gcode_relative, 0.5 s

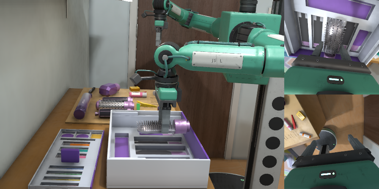R 459 -252 242, 0 0 -100, 0 -100 0, 110. L 369 628 103, -1 0 -100, 20 -98 -1, 57. Base. Camera 338 1508 448, 11 -95 -28, -99 -12 5

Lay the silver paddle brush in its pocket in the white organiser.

T1 G91 G1 X-0.4 Y0.2 Z0.2
T2 G91 G1 X-0.4 Y0.2 Z-30.0 A0.0 B0.0 C0.0 S47.0
